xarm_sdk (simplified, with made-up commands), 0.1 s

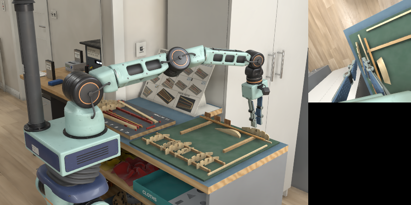R 761 -181 74, 15 -4 -99, -98 11 -16, 21. Base. Camera -592 -1081 701, 62 72 -33, 76 -65 -1
arm.set_servo_cartesian([760.8, -181.0, 74.1, -170.9, -1.2, -96.5])
arm.set_gripper_position(129)
base.move(0.0, 0.0, 0.0)

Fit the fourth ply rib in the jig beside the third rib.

arm.set_servo_cartesian([761.4, -181.1, 71.6, -170.6, -1.3, -96.6])
base.move(0.1, 0.0, 0.0)
